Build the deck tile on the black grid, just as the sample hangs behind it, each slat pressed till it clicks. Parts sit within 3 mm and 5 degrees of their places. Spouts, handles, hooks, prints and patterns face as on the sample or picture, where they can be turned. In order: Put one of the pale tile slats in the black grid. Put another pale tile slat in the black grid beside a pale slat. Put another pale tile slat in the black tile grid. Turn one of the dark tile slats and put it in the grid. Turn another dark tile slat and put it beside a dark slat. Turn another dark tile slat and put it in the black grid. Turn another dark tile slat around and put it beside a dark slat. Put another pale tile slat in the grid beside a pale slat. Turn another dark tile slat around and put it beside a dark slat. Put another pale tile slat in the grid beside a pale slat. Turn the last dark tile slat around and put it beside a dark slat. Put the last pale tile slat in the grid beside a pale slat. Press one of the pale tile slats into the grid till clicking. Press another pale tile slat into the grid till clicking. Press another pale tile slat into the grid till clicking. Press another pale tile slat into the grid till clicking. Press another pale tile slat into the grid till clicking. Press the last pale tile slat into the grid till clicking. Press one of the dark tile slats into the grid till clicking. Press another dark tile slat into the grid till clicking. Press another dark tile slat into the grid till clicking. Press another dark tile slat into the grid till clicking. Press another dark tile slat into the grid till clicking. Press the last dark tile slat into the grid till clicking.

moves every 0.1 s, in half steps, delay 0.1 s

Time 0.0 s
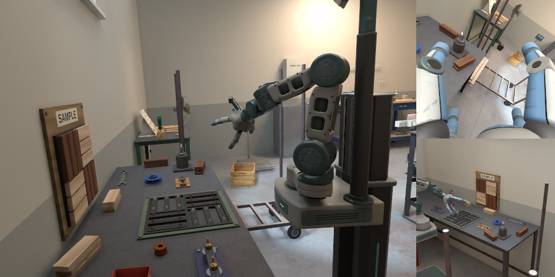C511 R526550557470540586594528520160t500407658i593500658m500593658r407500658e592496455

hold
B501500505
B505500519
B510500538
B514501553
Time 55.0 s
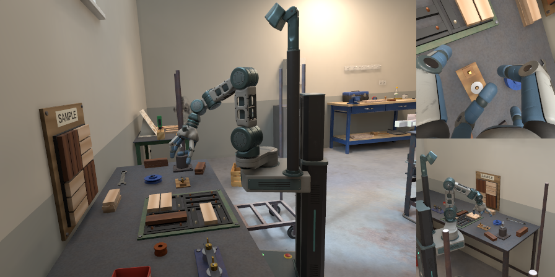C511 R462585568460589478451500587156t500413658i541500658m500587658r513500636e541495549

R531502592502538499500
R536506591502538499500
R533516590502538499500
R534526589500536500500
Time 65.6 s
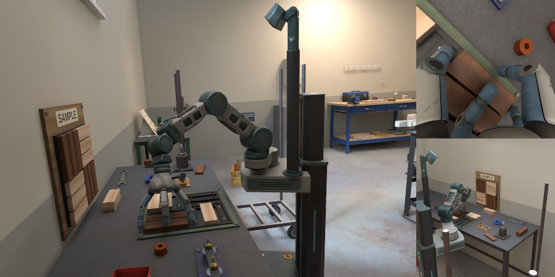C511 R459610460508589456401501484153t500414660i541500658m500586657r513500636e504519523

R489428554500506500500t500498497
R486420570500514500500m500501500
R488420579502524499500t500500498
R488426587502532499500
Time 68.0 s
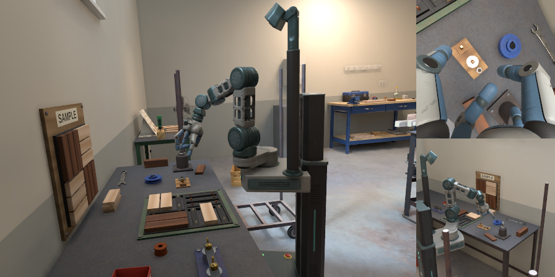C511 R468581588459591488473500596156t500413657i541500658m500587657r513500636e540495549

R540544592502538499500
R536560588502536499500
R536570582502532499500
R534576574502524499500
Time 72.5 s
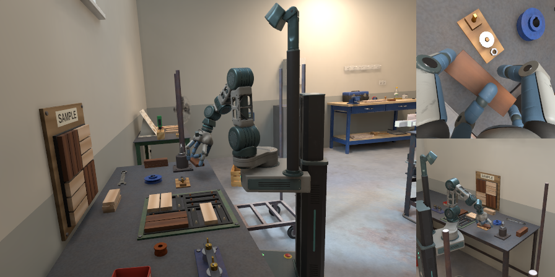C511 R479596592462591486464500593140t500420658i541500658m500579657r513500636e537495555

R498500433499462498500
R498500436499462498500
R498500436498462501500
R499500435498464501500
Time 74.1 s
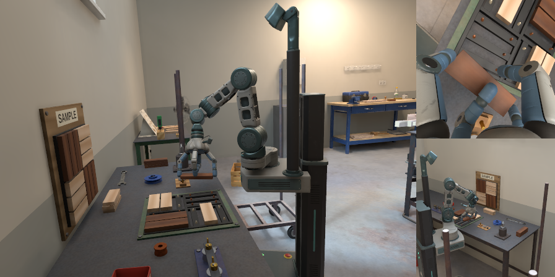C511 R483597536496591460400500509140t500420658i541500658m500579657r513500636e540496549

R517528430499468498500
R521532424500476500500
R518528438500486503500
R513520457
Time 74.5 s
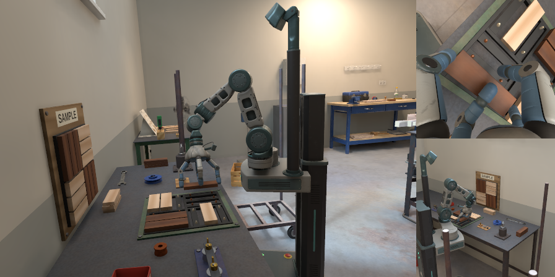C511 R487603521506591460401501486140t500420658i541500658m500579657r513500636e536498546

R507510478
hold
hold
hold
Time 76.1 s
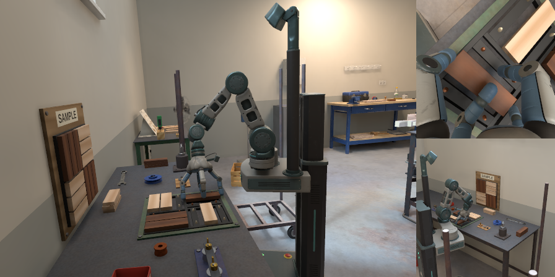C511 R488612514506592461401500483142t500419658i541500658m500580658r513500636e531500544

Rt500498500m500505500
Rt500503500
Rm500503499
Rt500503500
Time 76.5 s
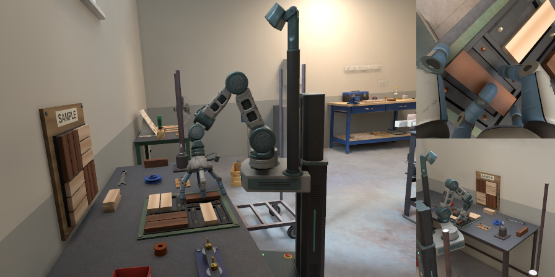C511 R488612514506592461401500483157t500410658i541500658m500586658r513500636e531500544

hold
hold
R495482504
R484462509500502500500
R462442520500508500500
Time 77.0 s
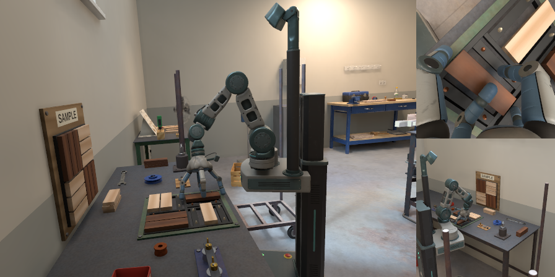C511 R488611515506592461401500484154t500413658i541500658m500587657r513500636e532500544

R443432528499514498500
R434438533499524498500
R435448535497534500500
R442462534497540500500
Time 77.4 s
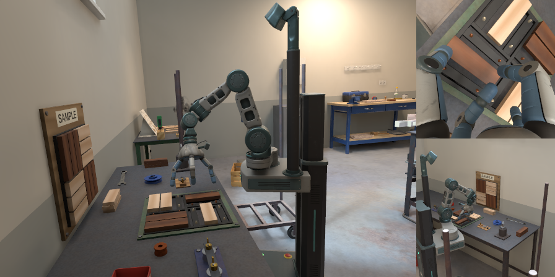C511 R477598520503592460400500494154t500413658i541500658m500587657r513500636e533498546

R446472536498542501500
R448480537498542501500
R450486537498540501500
R450490540498540501500
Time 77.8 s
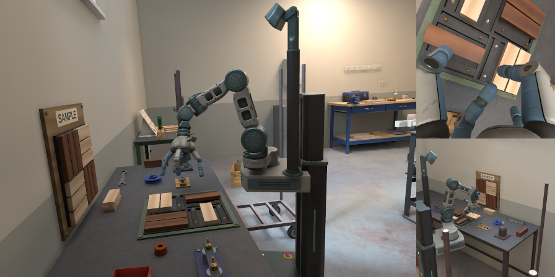C511 R465591527490591460403500524154t500413658i541500658m500587657r513500636e532498549

R450494543498540501500
R451498545498540501500
R453500543500540500500
R454500545500540500500
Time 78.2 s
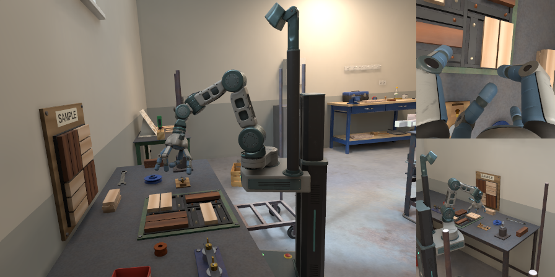C511 R455590536479591464414500551154t500413658i541500658m500587657r513500636e529498551

R455498546498540501500
R455498549500540503500
R456500551500542503500
R461500550500540503500
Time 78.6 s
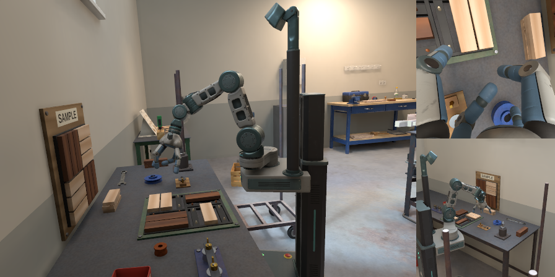C511 R445590547469591471433500574154t500413658i541500658m500587657r513500636e526498553

R462500551501540502500
R462500554501540502500
R463500553498540501500
R465498554500540503500e487512503
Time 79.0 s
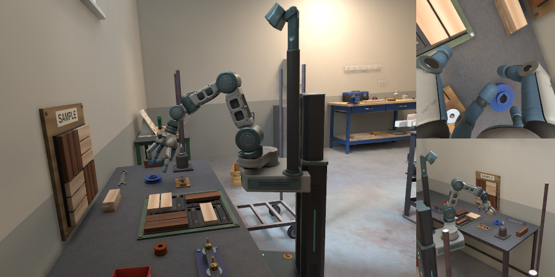C511 R436590558461590482458500591154t500413658i541500658m500587657r513500636e523499555

R466498556501540502500
R470500554501540502500
R469500556500542503500
R471500559500542503500
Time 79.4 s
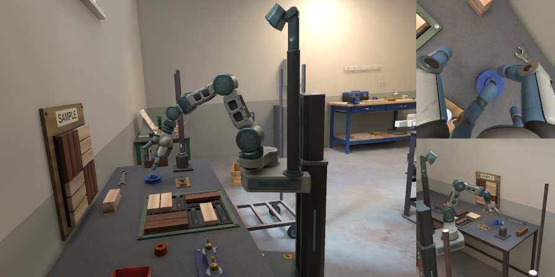C511 R429590570457590494486500599154t500413658i541500658m500587657r513500636e520501556

R473500558501540502500
R474502559501540502500
R476500561501540502500
R476498561501540502500
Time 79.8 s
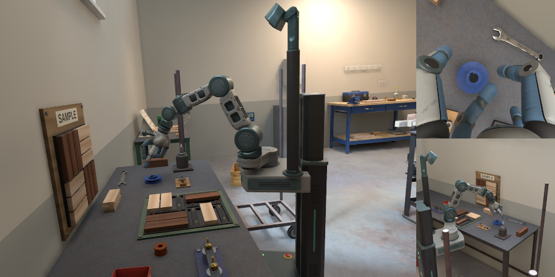C511 R423590583456589507517500599154t500413658i541500658m500587657r513500636e515503558

R478500561501540502500
R480500562501540502500
R481500561501540502500
R482500562501540502500
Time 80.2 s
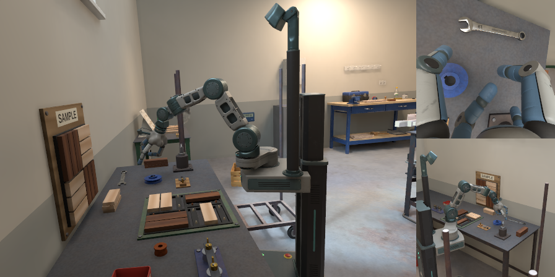C511 R418590596459589520545500589154t500413658i541500658m500587657r513500636e508505560

R482502562501540502500
R485504563501540502500
R487506564501540502500
R488506563503540500500
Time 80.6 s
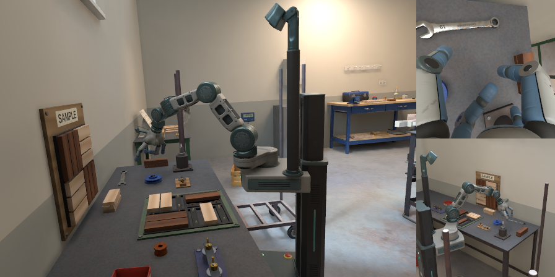C511 R415590610466589532569500572154t500413658i541500658m500587657r513500636e500509564

R489508564503540500500
R489510564503540500500
R491512566501540502500
R491516569501540502500
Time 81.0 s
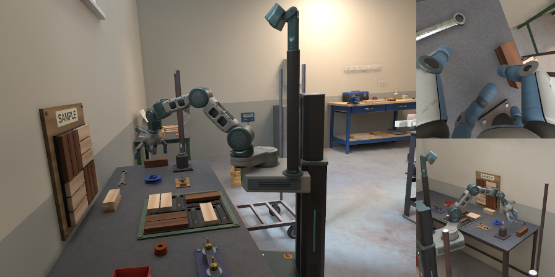C511 R413592624477588541587500549154t500413658i541500658m500587657r513500636e490515569

R493518575503540500500
R495524589503534500500e448550550
R497526595501524502500e457548558
R499524582501514502500e473534552
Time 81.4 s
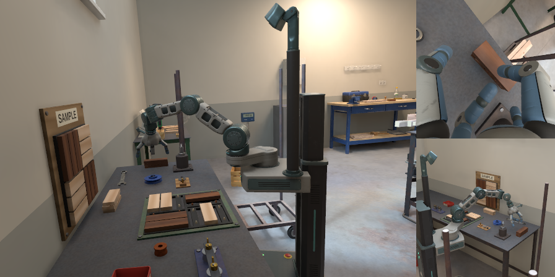C511 R412596640490588547598500522154t500413658i541500658m500587657r513500636e479524578

R499516557
R498508528
R499502508
hold
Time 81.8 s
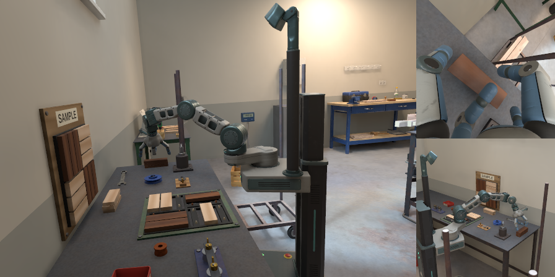C511 R412600654492588548599500516154t500413658i541500658m500587657r513500636e475529587

hold
hold
hold
R500518500
R500534500
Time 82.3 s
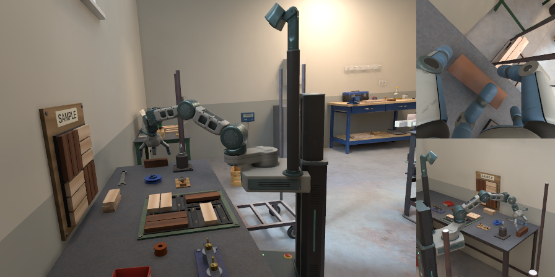C511 R412600653492587548599500516154t500413658i541500658m500587657r513500636e475529587

R501540502
R501532502
R500520500
hold
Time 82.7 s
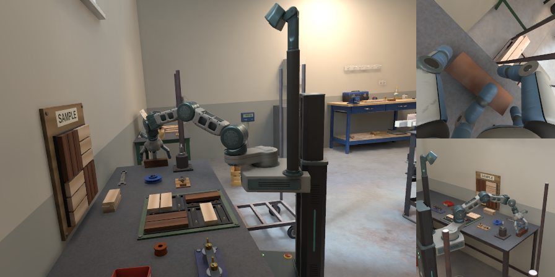C511 R412607654492587548599500516154t500413658i541500658m500587657r513500636e474532587

hold
hold
Rt500508499m500493500
hold
Rm500494500
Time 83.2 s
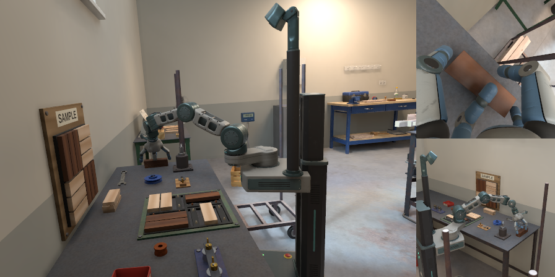C511 R412608653492587548599500516151t500415658i541500658m500585657r513500636e474532587

Rt500502500m500496500
Rt500502501m500494501
Rt500503501m500493500
Rt500504502m500492501
Rt500506502m500491501
Rt500507501
Rt500508500m500491502
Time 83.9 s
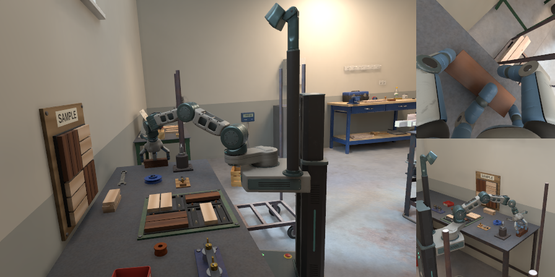C511 R412608653492587548599500516140t500420658i541500658m500579657r513500636e474532587

hold
hold
R502484490
R502466475
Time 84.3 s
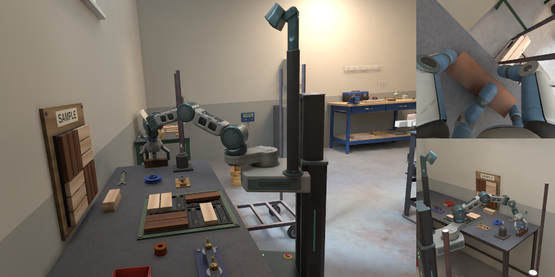C511 R412608653492587548599500516139t500422657i541500658m500581657r513500636e474532587

R504454444500492500500
R507452423499482498500
R509456418500470500500
R508466430500464500500
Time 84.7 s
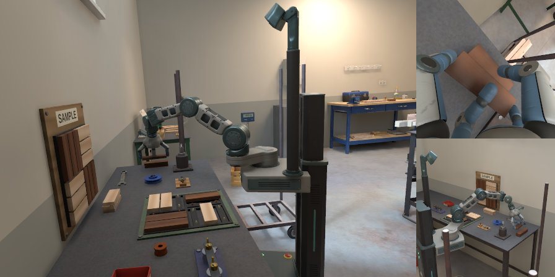C511 R413598641488588547597500525139t500422657i541500658m500581657r513500636e479525580

R510474438499460498500
R509478443499460498500
R510482444500460500500
R511484443500460500500
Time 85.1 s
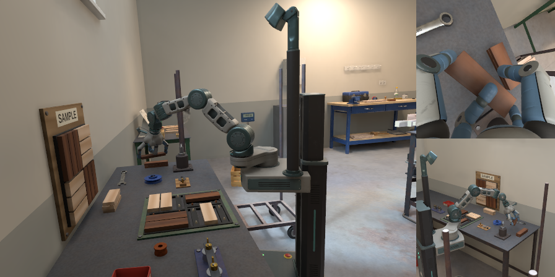C511 R414593627475587541585500552139t500422657i541500658m500581657r513500636e490516571

R514488443500460500500
R514490443500460500500
R516492444499460498500
R517492443499460498500
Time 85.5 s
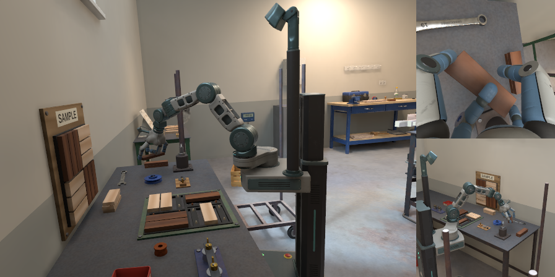C511 R417591615463587533566500575139t500422657i541500658m500581657r513500636e500509566

R517496443497462500500
R517498443498460501500
R520500446500460500500
R521498445500460500500
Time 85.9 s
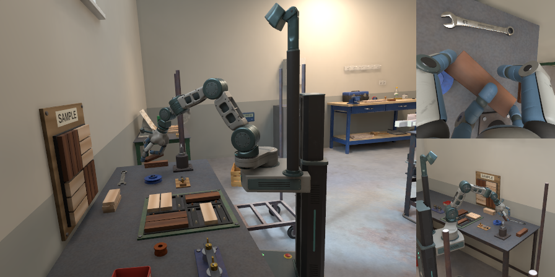C511 R420590602456587520541500591139t500422657i541500658m500581657r513500636e509505563

R521500445499460498500
R523500446499460498500e529494491
R524500448499460498500
R525498447499460498500
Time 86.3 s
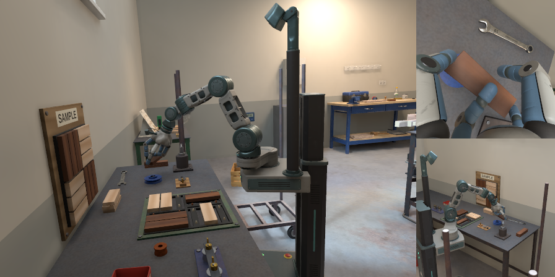C511 R424590590452587507513500599139t500422657i541500658m500581657r513500636e515502561

R527500448500460500500
R528500450498460501500
R529500448497460500500
R529500451499462498500
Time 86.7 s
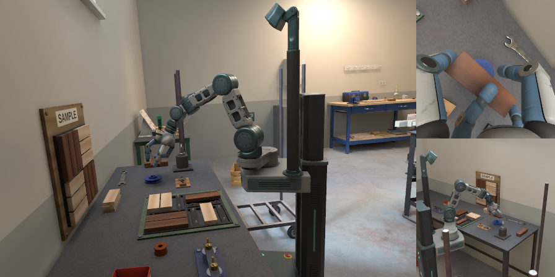C511 R430590578452587492483500599139t500422657i541500658m500581657r513500636e520501560

R532500451499460498500
R534498450500460500500
R535500454500460500500
R535500454499460498500
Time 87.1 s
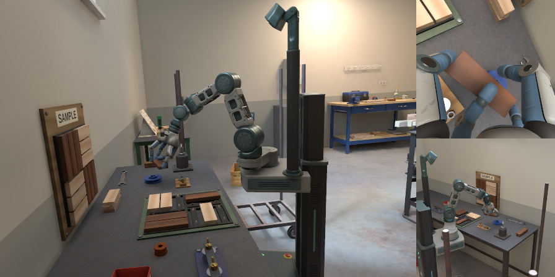C511 R437590567456587479456500590139t500422657i541500658m500581657r513500636e523500559

R535500454499460498500
R536500456499460498500
R539500456499460498500
R540500458499460498500
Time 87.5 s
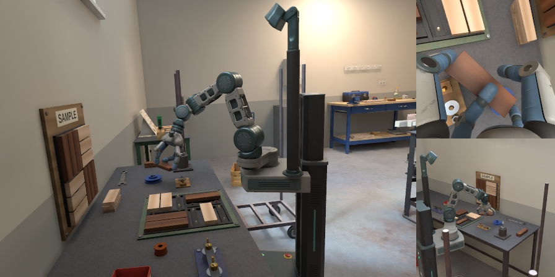C511 R445590557465588467431500573139t500422657i541500658m500581657r513500636e525499558

R542500456500460500500
R543500458500460500500
R543500461499460498500
R544502462499460498500
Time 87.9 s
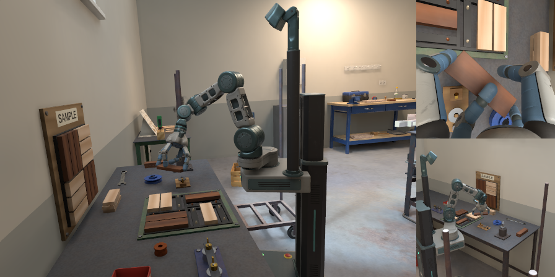C511 R454590548476588458413500549139t500422657i541500658m500581657r513500636e526499557

R545506464499460498500
R545510464500460500500
R545516467500460500500
R546520468499460498500e499510493
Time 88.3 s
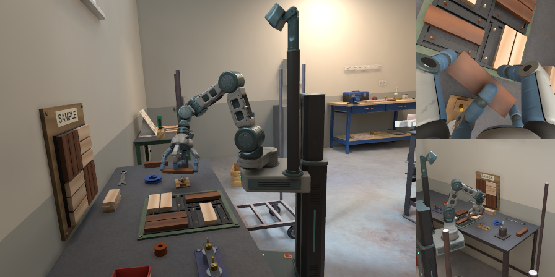C511 R464591540489588453402500522139t500422657i541500658m500581657r513500636e527499556

R549524468499460498500
R554530467500460500500
R562542465500466500500
R568550463502474499500
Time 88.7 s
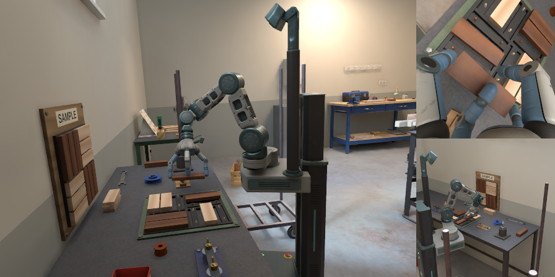C511 R475597533504587451400500493139t500422657i541500658m500581657r513500636e527500555

R559544470502486499500
R541532480
R522516492
R509504498500500500500
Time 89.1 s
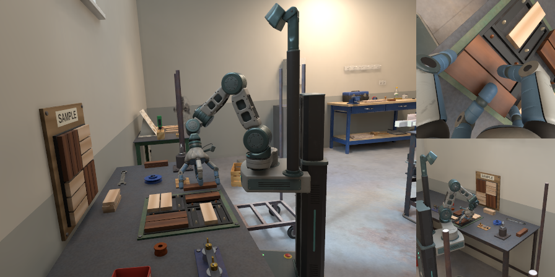C511 R486606527508587452401501484139t500422657i541500658m500581657r513500636e529500552

hold
hold
R499510498
R499520498
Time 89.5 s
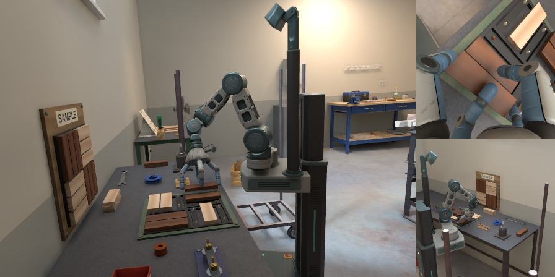C511 R487606527508587452401500484139t500422657i541500658m500581657r513500636e530500551

R499522498
R500518500
R500516500
R500514500
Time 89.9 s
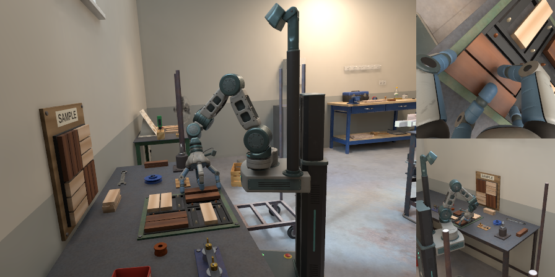C511 R487611527508587452401501484139t500422657i541500658m500581657r513500636e527502552

R500508500
hold
R500500500
hold
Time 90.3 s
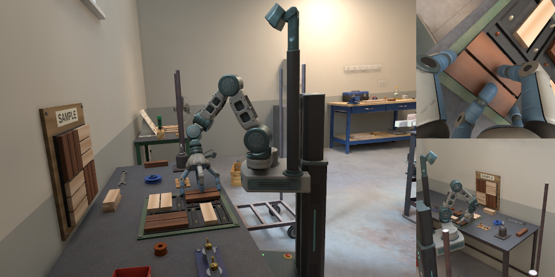C511 R487612527508587452401501484139t500422657i541500658m500581657r513500636e526502553

Rt500489500m500505501
Rt500488500m500504501
Rt500488500
Rt500494499m500505499
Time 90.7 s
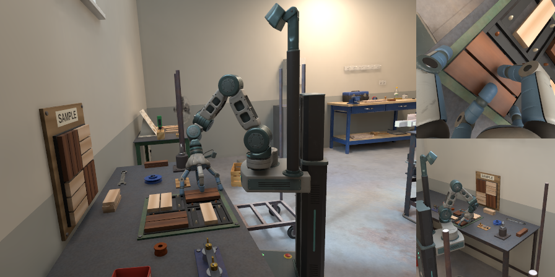C511 R487612527508587452401501484153t500412657i541500658m500584658r513500636e526502553

Rt500501500m500503500
Rt500504501
Rt500504501
Rt500502500
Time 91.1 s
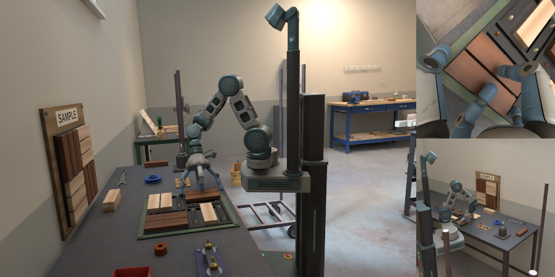C511 R487612527508587452401501484157t500411658i541500658m500587658r513500636e526502553

hold
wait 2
R494484500
R486464499499502498500
R465448496500508500500
